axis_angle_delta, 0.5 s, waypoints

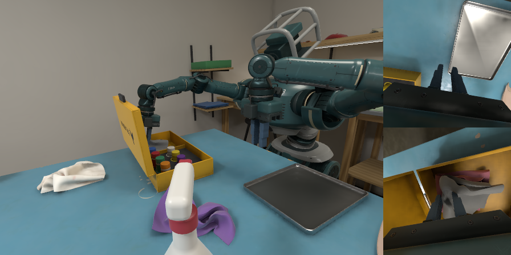R 669 -128 52, 21 1 -98, -98 -6 -21, 24. L 401 252 123, 0 0 -100, -1 100 0, 20. Base. Camera 792 669 338, -38 -88 -29, -91 41 -6

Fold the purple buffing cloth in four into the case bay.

right position: 0.0 0.0 1.2; rotation: -0.35 -0.89 -0.30 0.2
left position: 0.0 0.0 -0.1
base: -0.1 0.0 0.0
